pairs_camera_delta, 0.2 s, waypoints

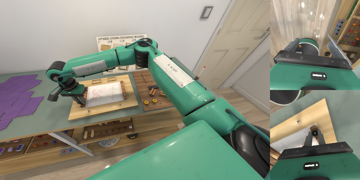R -317 69 529, 0 70 72, -100 -1 0, 20. L -611 437 189, 1 69 72, -21 -70 68, 110. Base. Head -23 46. Camera 486, 0 -70 -72

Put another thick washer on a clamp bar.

R: position x=+1 y=+5 z=+4 rotation rx=-0.3 ry=+0.0 rz=+0.0 grip=-20 | L: position x=+0 y=+0 z=+0 rotation rx=-0.2 ry=+0.1 rz=-0.2 | base forward=+0 left=+0 turn_left=+0.0
